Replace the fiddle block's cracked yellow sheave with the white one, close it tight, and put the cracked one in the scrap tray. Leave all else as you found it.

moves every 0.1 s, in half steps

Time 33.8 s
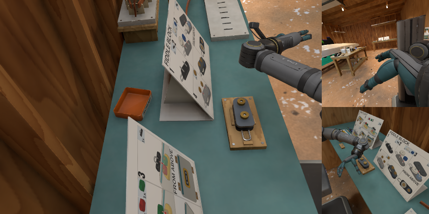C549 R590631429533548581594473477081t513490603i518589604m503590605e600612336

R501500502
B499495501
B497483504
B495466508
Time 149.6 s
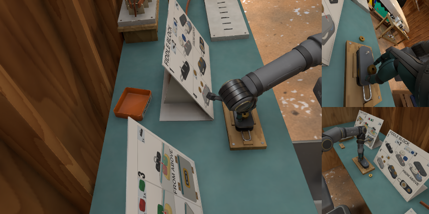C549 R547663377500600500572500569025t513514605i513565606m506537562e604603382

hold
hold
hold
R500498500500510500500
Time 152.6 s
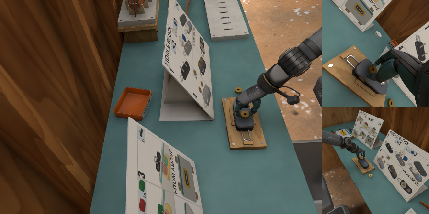C549 R547663377501600500400501495012t512523604i512556605m506538552e638575398

R496500499500416502500e484506560
R496500499500416502500
R498500499498406500500
R497498497498382500500
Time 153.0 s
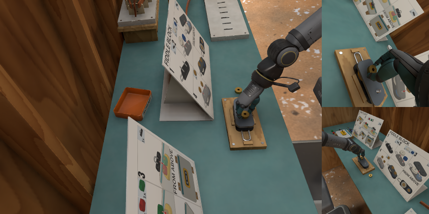C549 R547663377501600501413501451012t512522604i513555605m506538552e634577408

R497496497496360501500
R497494497496344501500
R500496498496338501500t503513496i502489497
R500498500498336500500
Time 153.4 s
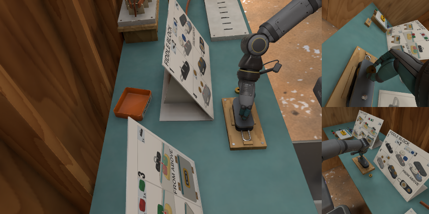C549 R547662376499600500476500403013t513520605i513554605m506538552e622588427

R502502501498338500500
R501504504500338498500
R503504503501360498500
R503500503503404497500
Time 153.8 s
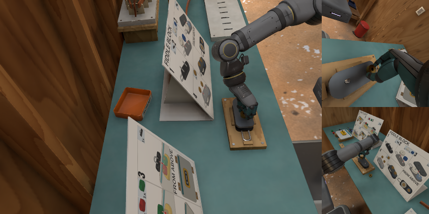C549 R547662376499600498555499416013t515521604i513555605m506538552e605605425

R503498503503450497500
R503494503t499513497
R502492501
R500492502
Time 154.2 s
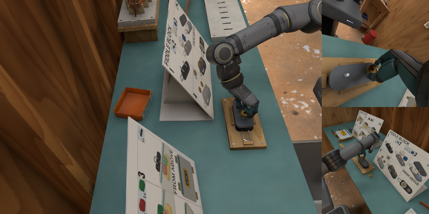C549 R547661376500600499566500425013t514521604i513555605m506538552e601609421

R500492502
hold
hold
R500498500
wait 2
